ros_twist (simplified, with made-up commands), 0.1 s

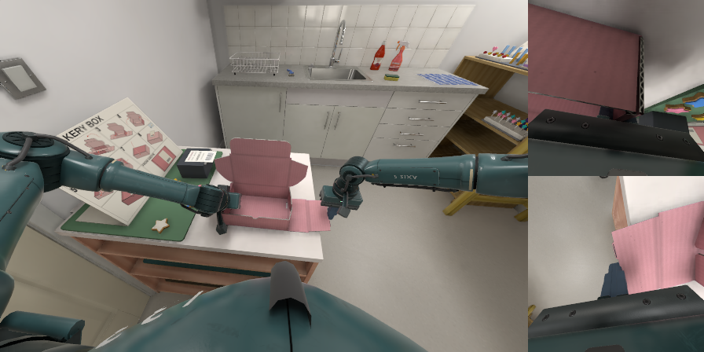R 480 -184 17, 0 6 -100, 2 100 6, 0. L 504 171 28, 62 -1 -78, 1 100 0, 9. Base. Head 6 43. Camera 112 8 533, 72 7 -69, 10 -100 0

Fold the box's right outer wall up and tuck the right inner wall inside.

right_twist: {linear: {x: -0.002, y: 0.033, z: 0.054}, angular: {x: 0.80, y: -0.03, z: 0.00}}
right_gripper: {position: 0.000}
left_twist: {linear: {x: 0.000, y: 0.000, z: 0.000}, angular: {x: 0.00, y: 0.00, z: 0.00}}
left_gripper: {position: 0.007}
cmd_vel: {linear: {x: 0.000, y: 0.000}, angular: {z: 0.00}}
head: {pan: 0.00, tilt: 0.00}
